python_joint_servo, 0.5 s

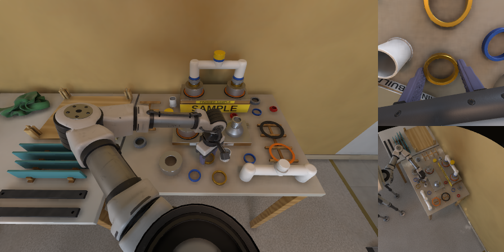R joints -57 96 105 128 -85 -75 -119, 612 -31 814, 0 1 -100, -74 67 0, 57. Torso joints 630. Base. Camera 248 9 1419, 66 8 -75, 11 -99 0
arm.servo_j([-0.994, 1.673, 1.840, 2.230, -1.481, -1.302, -2.074])
arm.gripper.move(0.057)
torso.move(0.630)
base.move(0.000, 0.000, 0.000)

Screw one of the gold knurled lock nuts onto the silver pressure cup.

arm.servo_j([-1.053, 1.770, 1.671, 2.148, -1.679, -1.384, -2.196])
arm.gripper.move(0.053)
torso.move(0.632)
